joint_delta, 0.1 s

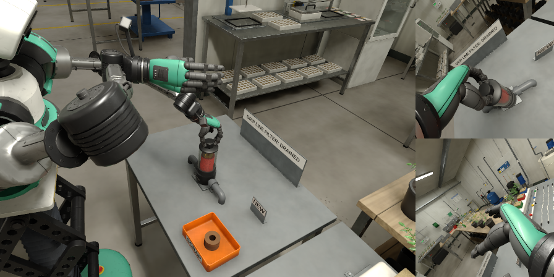R joints 126 33 -104 130 -148 105 3, 474 -55 597, 92 36 -14, 38 -91 15, 96, tips 15 -12 123, 21 106 124, 4 106 125, -13 107 122, -28 104 102. L joints 72 33 -83 88 40 -73 72, 576 104 207, -1 -1 -100, -98 -18 1, 28, tips 18 -26 124, 25 -68 125, 7 -71 124, -9 -40 61, -21 -40 55. Torso joints 386. Base. Camera 241 -728 910, 29 74 -61, 95 -31 8

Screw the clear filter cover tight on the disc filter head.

R499501499499499499500500 L502559500500622675198485t502461483i497517494m499520492r499500497l500500498 B500500500
